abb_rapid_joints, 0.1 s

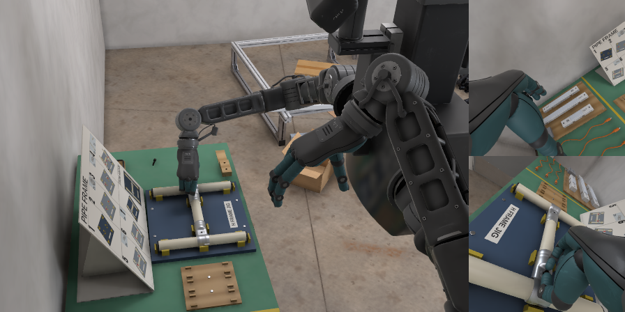R joints 4 59 -13 95 94 -74 -77, 429 -383 798, 0 -2 -100, 16 99 -2, 0, tips 17 34 106, 19 55 107, 6 43 74, -10 40 66. L joints 120 71 -56 135 108 -110 66, 293 246 1296, 0 0 -100, -100 0 0, 96, tips 15 12 123, 21 -106 124, 4 -106 125, -13 -107 122. Torso joints 338. Base. Camera 544 908 1848, -15 -80 -58, -99 17 2
T_ROB_R: MoveAbsJ [3.5,59.3,-12.8,94.7,93.6,-74.4,-76.8], vmax, fine, tool0;
T_ROB_R: g_MoveTo 0.0;
T_ROB_R: Set_thumb [17.1,34.0,105.8];
T_ROB_R: Set_index [18.9,54.6,106.6];
T_ROB_R: Set_middle [6.3,43.3,73.9];
T_ROB_R: Set_ring [-9.8,40.3,65.9];
T_ROB_L: MoveAbsJ [119.7,71.4,-55.7,135.0,108.4,-110.5,66.4], vmax, fine, tool0;
T_ROB_L: g_MoveTo 96.0;
T_ROB_L: Set_thumb [15.1,12.0,123.1];
T_ROB_L: Set_index [21.1,-105.7,124.2];
T_ROB_L: Set_middle [4.0,-106.3,125.3];
T_ROB_L: Set_ring [-12.5,-106.8,121.6];
Set_torso [338.0];
Set_base [0.0,0.0,0.0];

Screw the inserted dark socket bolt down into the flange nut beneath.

T_ROB_R: MoveAbsJ [-12.4,62.5,-3.2,104.6,85.7,-54.8,-47.5], vmax, fine, tool0;
T_ROB_R: g_MoveTo 0.2;
T_ROB_R: Set_thumb [18.2,39.7,104.1];
T_ROB_R: Set_index [18.8,52.8,106.2];
T_ROB_R: Set_middle [6.2,43.2,71.4];
T_ROB_R: Set_ring [-9.8,40.3,63.5];
T_ROB_L: MoveAbsJ [119.7,71.4,-55.7,135.0,108.4,-110.5,66.3], vmax, fine, tool0;
Set_base [0.1,0.0,0.0];
